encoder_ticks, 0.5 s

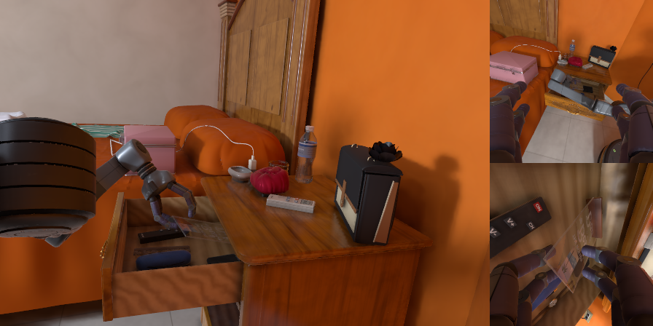R joints 57 -11 41 44 -82 -101 85, 670 -499 100, -38 -58 -72, -15 -73 66, 43, tips 22 -35 175, 22 27 176, -22 29 176, -22 -31 176. L joints 57 21 -16 85 -86 90 -122, 648 6 502, 11 -92 -38, -98 -16 12, 151, tips 22 88 176, 22 -88 176, -22 -88 176, -22 88 176. Torso joints 324. Camera -315 -319 552, 90 -35 -25, -34 -94 7
2702,1925,2513,2544,1119,897,3012,43,22,-35,175,22,27,176,-22,29,176,-22,-31,176,2697,2291,1868,3021,1065,3067,658,151,22,88,176,22,-88,176,-22,-88,176,-22,88,176,324

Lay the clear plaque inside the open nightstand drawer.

2724,1926,2533,2518,1148,893,3033,0,22,-12,168,22,-6,162,-22,-4,162,-22,3,162,2697,2291,1868,3021,1065,3067,658,151,22,88,176,22,-88,176,-22,-88,176,-22,88,176,324
